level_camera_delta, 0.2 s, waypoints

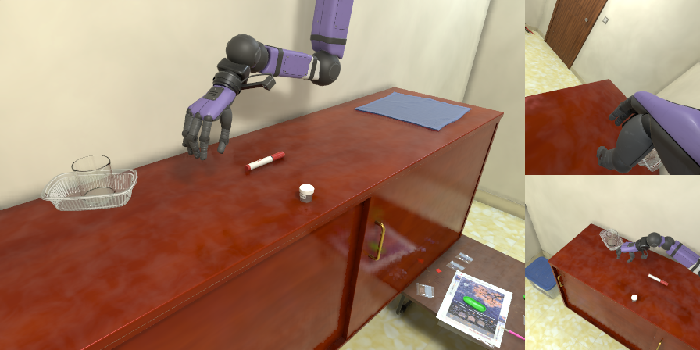R -109 331 712, -9 98 -16, -53 -18 -83, 49, tips 15 16 122, 21 80 123, 4 79 123, -13 81 119, -28 82 106. Base. Camera 458, 0 48 88, 100 0 0

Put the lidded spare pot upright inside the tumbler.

R558502499493483502492t500501500i500502500m500500499r500500500l500500500 B500500500
